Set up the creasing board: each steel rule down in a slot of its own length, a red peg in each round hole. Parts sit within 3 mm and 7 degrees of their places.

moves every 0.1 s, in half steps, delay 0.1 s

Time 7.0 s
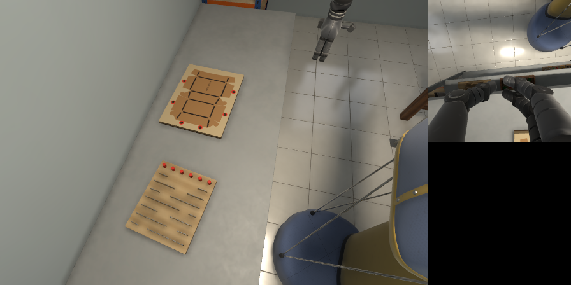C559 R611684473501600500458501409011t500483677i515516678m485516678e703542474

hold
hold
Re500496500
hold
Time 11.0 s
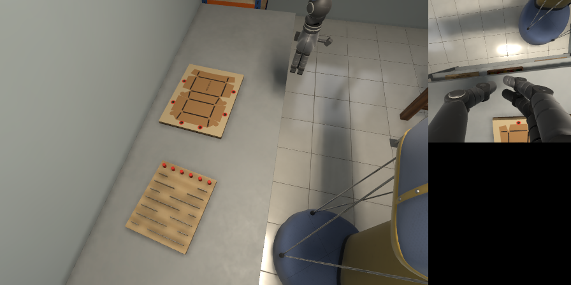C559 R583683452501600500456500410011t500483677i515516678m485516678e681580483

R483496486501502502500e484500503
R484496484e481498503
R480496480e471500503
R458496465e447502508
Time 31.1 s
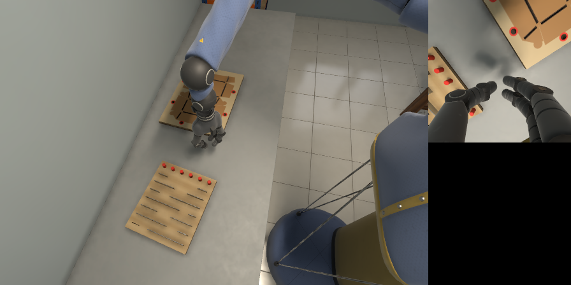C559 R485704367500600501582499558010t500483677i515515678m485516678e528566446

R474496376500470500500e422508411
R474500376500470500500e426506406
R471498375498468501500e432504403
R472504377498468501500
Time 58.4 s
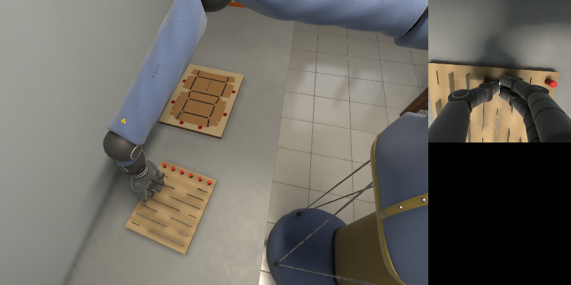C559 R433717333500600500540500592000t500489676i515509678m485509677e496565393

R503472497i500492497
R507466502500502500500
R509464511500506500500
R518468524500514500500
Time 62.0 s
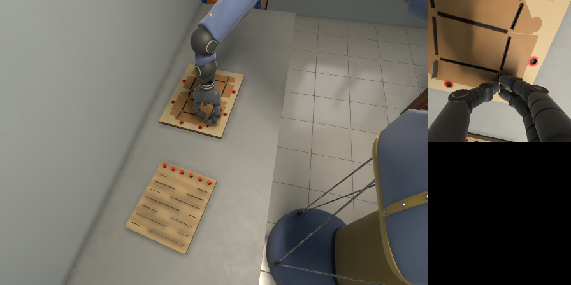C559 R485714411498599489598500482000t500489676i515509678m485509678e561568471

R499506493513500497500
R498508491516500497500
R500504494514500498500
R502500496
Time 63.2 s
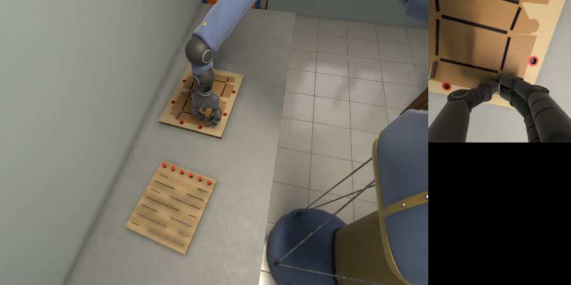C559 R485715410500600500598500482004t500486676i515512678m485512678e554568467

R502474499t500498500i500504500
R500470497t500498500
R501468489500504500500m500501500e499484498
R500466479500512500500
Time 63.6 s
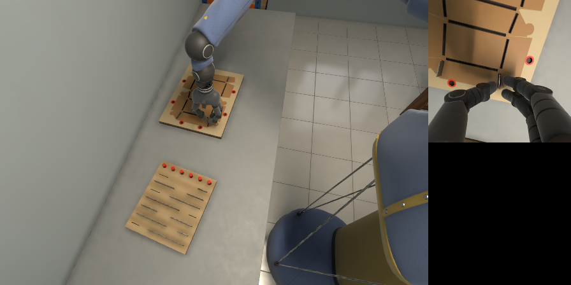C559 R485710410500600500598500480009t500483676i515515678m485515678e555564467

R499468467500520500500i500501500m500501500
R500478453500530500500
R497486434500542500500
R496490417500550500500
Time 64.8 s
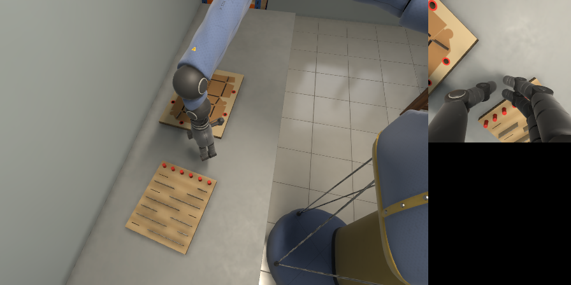C559 R481704361500600500527500404011t500483677i515516678m485516678e528572446

R493502411500556500500e453526448
R498510413500556500500e456536445
R495510420500552500500e461532447
R498516426498548501500e466532450
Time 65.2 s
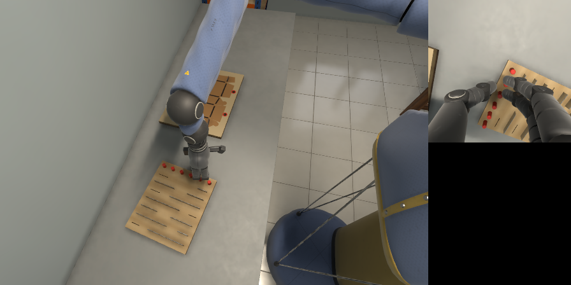C559 R480706343500600501485501401011t500483677i515516678m485516678e517578432

R499520440498538501500
R498520454500528500500
R499516467500520500500
R499512480500512500500
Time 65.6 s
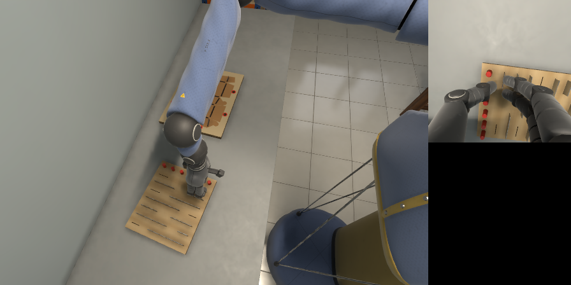C559 R479711332501600501462501407011t500483677i515516678m485516678e512584424

R499504490498506501500
hold
hold
R502498499
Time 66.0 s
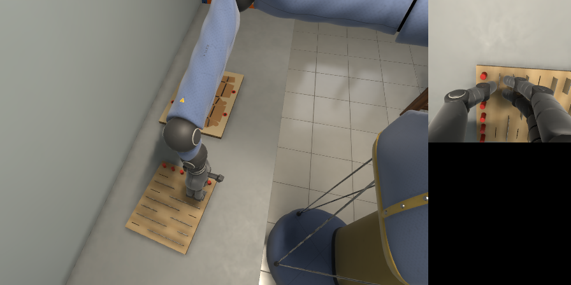C559 R479712331500600500460500408011t500483677i515516678m485516678e512585424

R502500499
R499512498
R499522498
R502522499
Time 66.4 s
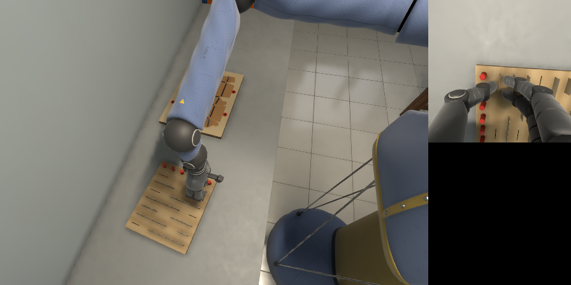C559 R478715331500600500460500408011t500483677i515516678m485516678e512587424

R502516499
R500510497
R500504497
hold
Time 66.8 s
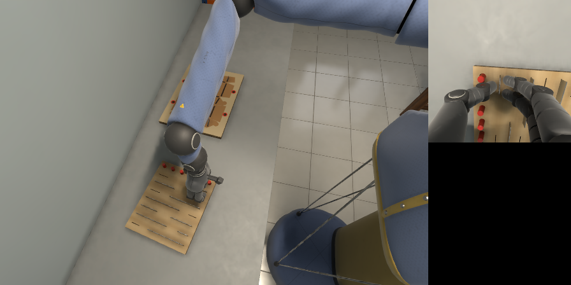C559 R478717331500600500460500408011t500483677i515516678m485516678e512589423

hold
Rt500505500i500495500m500496500
hold
Rt500506500i500495500m500495500
Rt500507499i500495500m500495500
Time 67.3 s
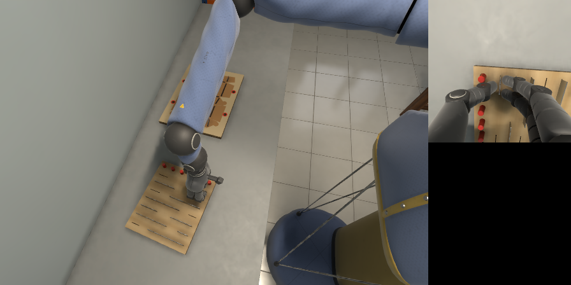C559 R479717332500600500460500408005t500484677i515512678m485513678e512589423

Rt500507499i500495500m500495500
R502502496t500502499i500499500m500499500
Rt500504498i500498499m500498499
Rt500508496i500495497m500496497
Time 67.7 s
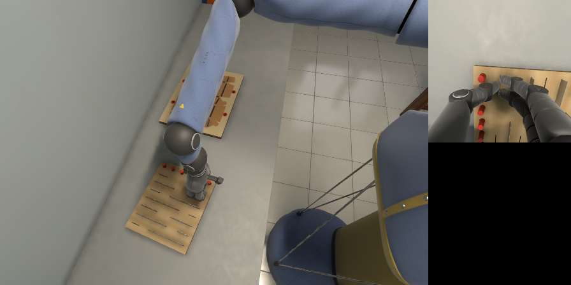C559 R478717331500600500460500408000t500488677i515510678m485510678e512589423

Rt500511495i500493496m500494497
Rt500510496
R500496497
R500490497
R502480499m500494498
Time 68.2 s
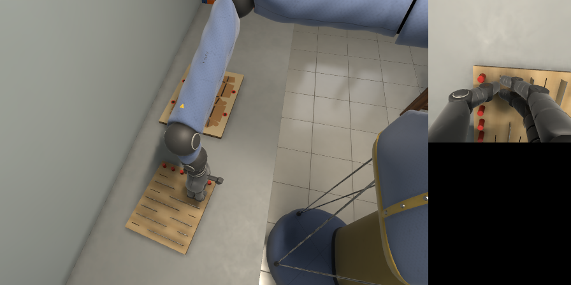C559 R478717331500600500460500408000t500490676i515510677m485509677e512589423

R503472497
R503468503501496502500
R504466515503492500500e506472516
R509468532502488499500e515472527
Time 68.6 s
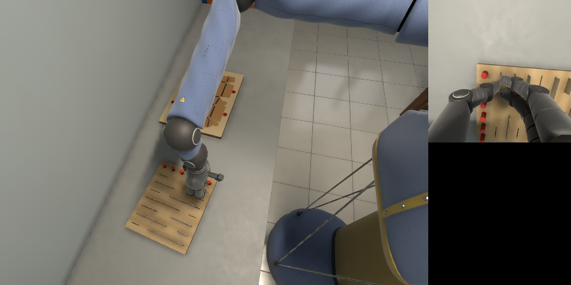C559 R479710333500600500463500407000t500490676i515509677m485510678e513584425

R511474551500480500500e530474548
R515482576500470503500e547474568
R517488601501462504500e561478579
R520492614501456504500e576476590
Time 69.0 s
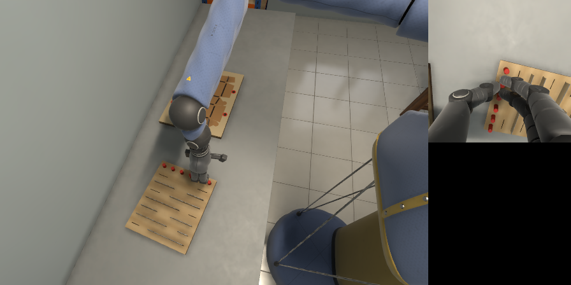C559 R481706350498600500484500401000t500490676i515510677m485510678e523578439

R523496617501454502500e581478586
R521496615501454502500e588484586
R519498615500456503500e594482583
R520498614500456503500e596486576
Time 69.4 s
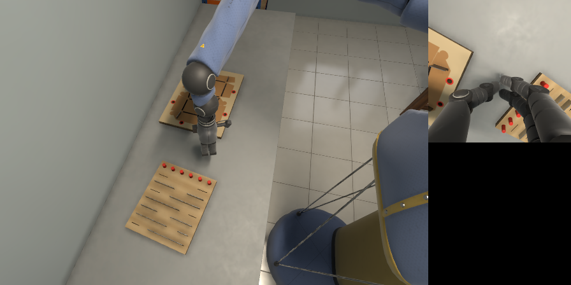C559 R486706377495600499519500402000t500490676i515510677m485510678e542573458

R520496617501454504500e600488572
R520498617500454506500e602486566
R520498617498454504500e601488558
R520498617500454503500e595488551
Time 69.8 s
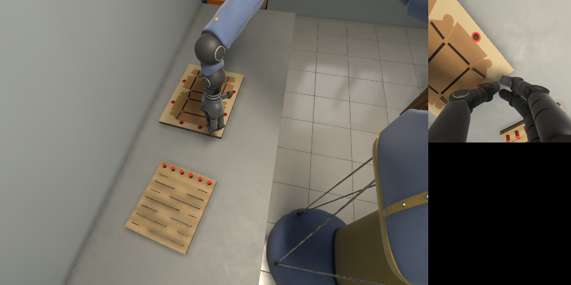C559 R490706403493600495552500414000t500490676i515510677m485510678e564570473

R521500618500454503500e587490542
R517500611498456504500e581492537
R515502605500458503500t500508497m500493497
R515506589498464501500
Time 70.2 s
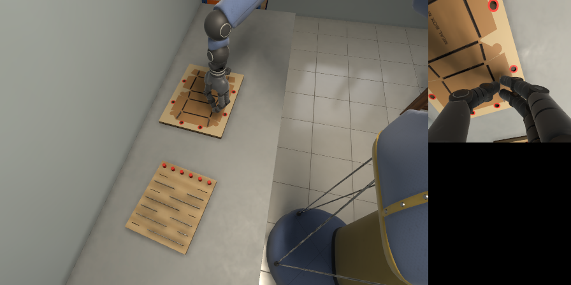C559 R494707429493599492578500437000t500490676i515510677m485510678e582567481

R514510569498472501500
R510508549501480502500
R507504530501488502500
R503500516501494502500
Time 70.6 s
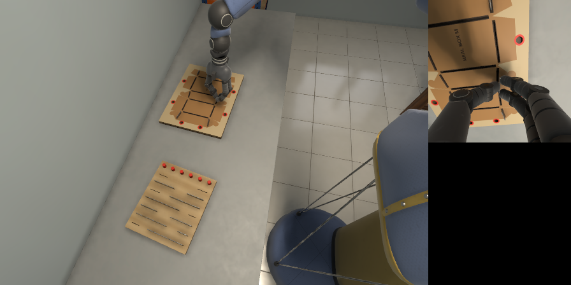C559 R497710441494599489587500450000t500490676i515510677m485510678e589568483

R501498504
hold
hold
hold
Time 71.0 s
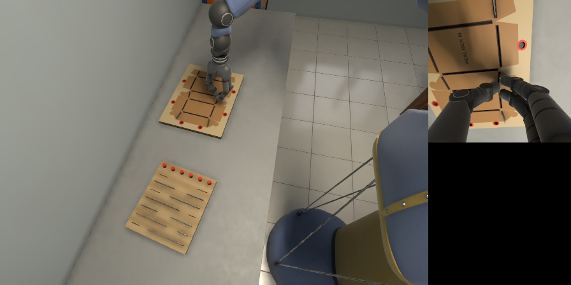C559 R497710442494599490587500451000t500490676i515510677m485510678e589568483

hold
R500496497
hold
R502496496499498498500
R502496496
R500496497500500500500
R500498497
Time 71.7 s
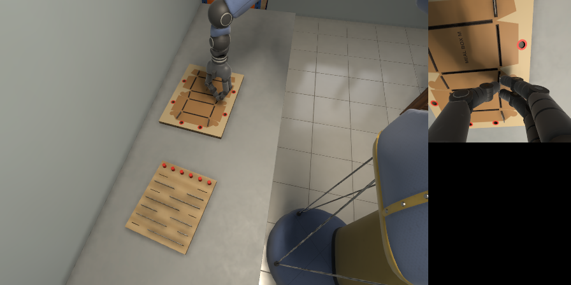C559 R497710442495599489588500452000t500490676i515510677m485510678e588568483

R500506497
R499514498e489506496
R499514498e489506496
R502510499e493504498
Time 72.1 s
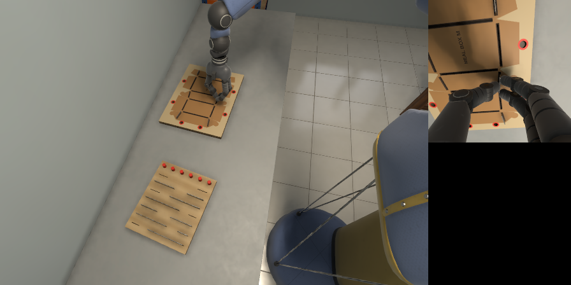C559 R496712442494599489588500452000t500490676i515510677m485510678e587569482

R504506499
R503502500
hold
R503498500
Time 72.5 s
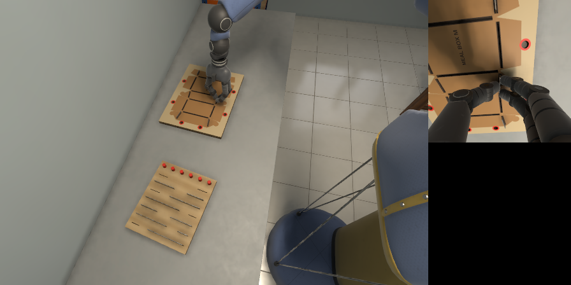C559 R497714442494599489588500452000t500490676i515510677m485510678e587569482

R500500497506500498500
R499504493513500494500
R498506491515500493500
R498506491513500494500
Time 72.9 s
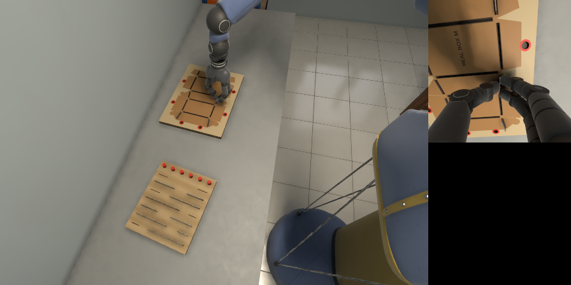C559 R496715442497600495588500452000t500490676i515510677m485510678e580569480

R502502496509500495500
hold
R502496499
hold
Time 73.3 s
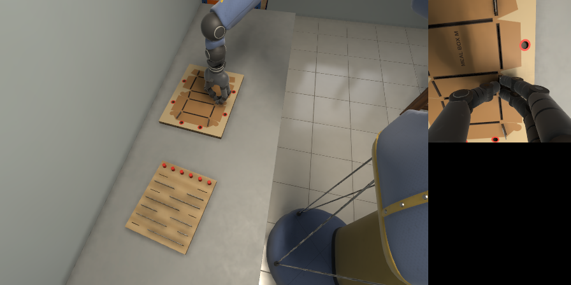C559 R496716442500600500588500452000t500490676i515510677m485510677e577569479

Rt500506498i500495499m500494498
Rt500502499i500498499m500498499
R502494499t500499500i500501500m500501500
Rt500498500i500502500m500502500
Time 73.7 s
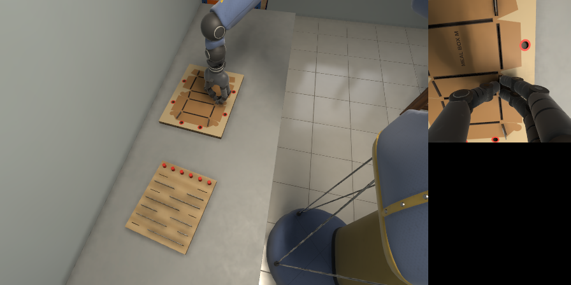C559 R496716441500600500588500452000t500489677i515510678m485510678e577569479

R502492499t500497500i500503500m500503500
R502488496t500496500i500504500m500504500
R502482496t500496500i500503500
R502476499
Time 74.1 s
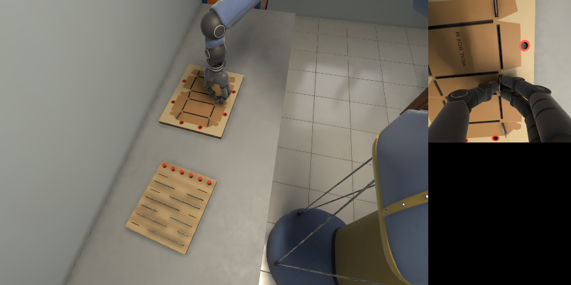C559 R496715441500600500588500452006t500485677i515514678m485514678e578568479

R500470497i500501500m500502500
R498466486500496500500t500499500i500501500
R495464470500492500500
R490470448500486500500
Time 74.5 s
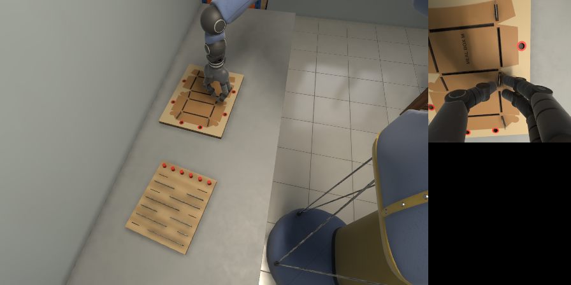C559 R496708440500600500589500454010t500483677i515515678m485516678e578565479

R486478428502478499500e456490482
R480484402502468499500e433490470
R474488378500460500500e416492459
R473492369500458500500e410496453
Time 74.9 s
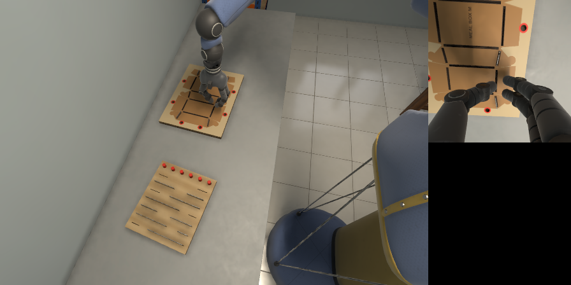C559 R491704421500600500596500472010t500483677i515516678m485516678e564563473

R474496367500460500500e408498447
R474498370500460500500
R473496369500458500500
R473500369500458500500e404506424
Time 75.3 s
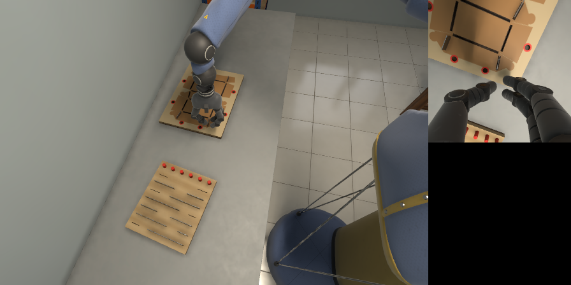C559 R485704392500600501600500504010t500483677i515516678m485516678e543562459

R472496367500458500500e408502418
R473496369500458500500e412504414
R474496370499458498500e417504411
R471496370497460500500e423504408
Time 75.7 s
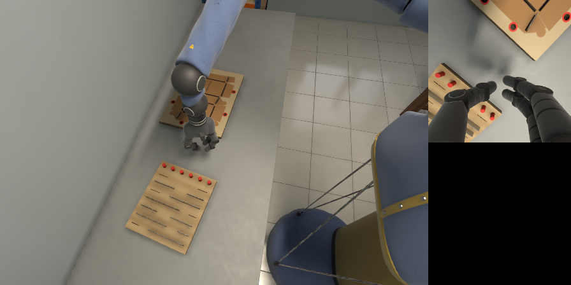C559 R478704363500600501593499536010t500483677i515516678m485516678e522562439

R473500369498460501500e427506404
R473496369500458500500e431504399
R471496370500458500500e434502391
R473502369500458500500
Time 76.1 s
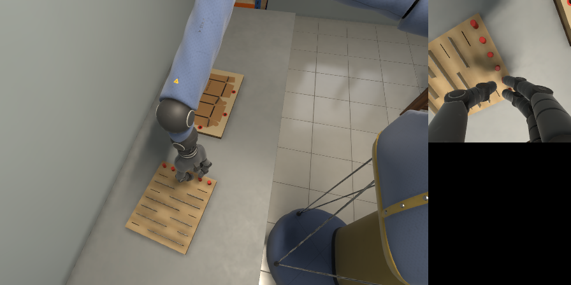C559 R471704334501600500577499564010t500483677i515516678m485516678e505562415

R473508371500460503500
R475512380498462501500
R478516390500466500500e462512396
R482518410498472501500
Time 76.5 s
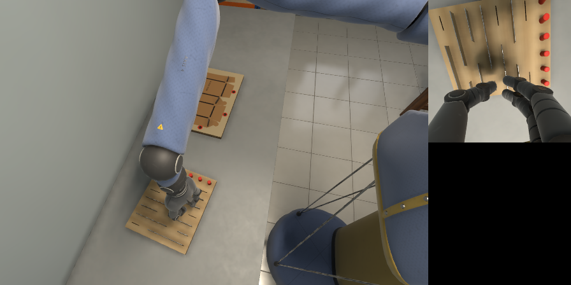C559 R465707307501600500554499584010t500483677i515516678m485516678e495564389

R486518431500478503500
R491516455500486503500
R494512471498492501500
R498506486
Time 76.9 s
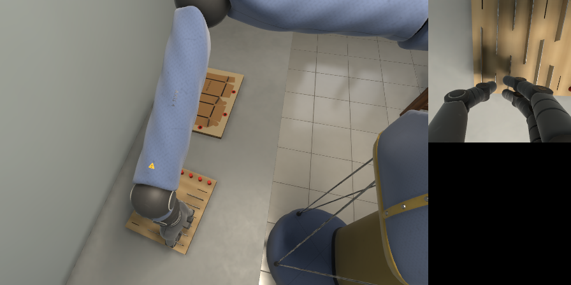C559 R461711293500600501541499591010t500483677i515516678m485516678e492567378

hold
hold
hold
hold
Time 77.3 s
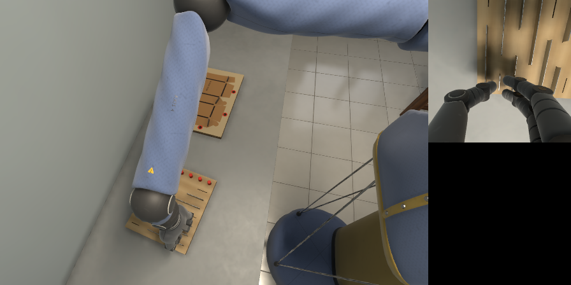C559 R461711292500600500540500592010t500483677i515516678m485516678e492568378

hold
R502498499
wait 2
R504512499
R506524498
R503524497
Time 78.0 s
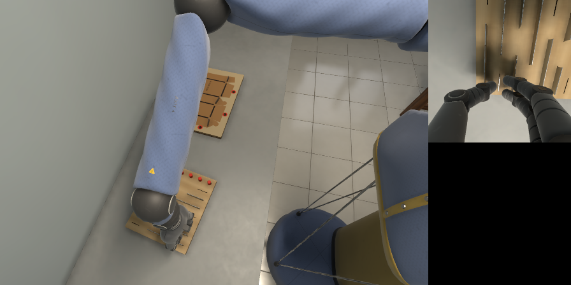C559 R462715292500600500540500592010t500483677i515516678m485516678e492570378

R500516497
R502510496
R503506497
hold
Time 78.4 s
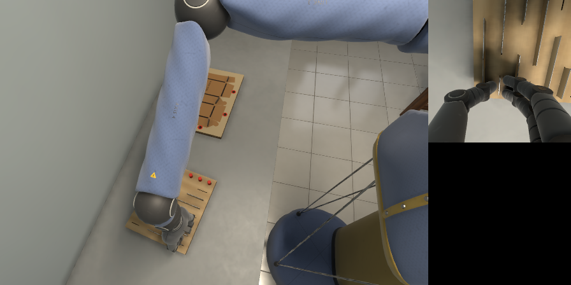C559 R462717292500600500540500592010t500483676i515516678m485516678e492572377

hold
hold
Rt500505500i500495500m500496500
hold
Ri500495500m500496500
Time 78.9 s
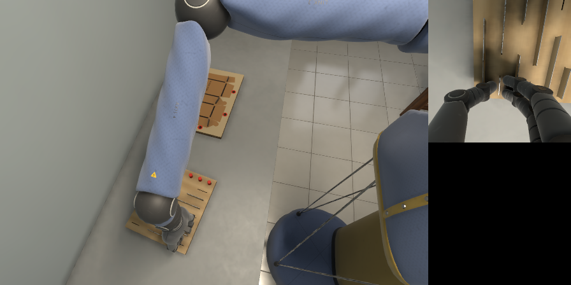C559 R462717292500600500540500592007t500484677i515514678m485514678e492572377

R503502500t500506500i500495500m500496500
Rt500506500i500495500m500496500
Rt500506500i500500499m500496501
Rt500503498i500498498m500499499
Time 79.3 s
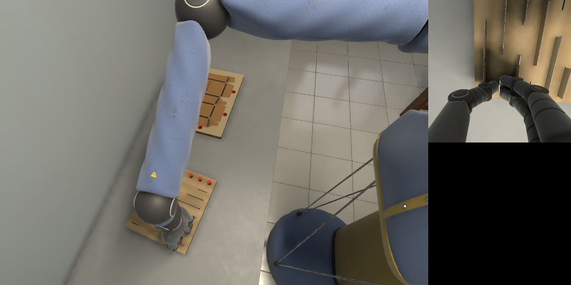C559 R462717292500600500540501592000t500487678i515510679m485510678e492572377

Rt500506496i500495497m500497498
Rt500510495i500491497m500494496
hold
R502498499i500493498
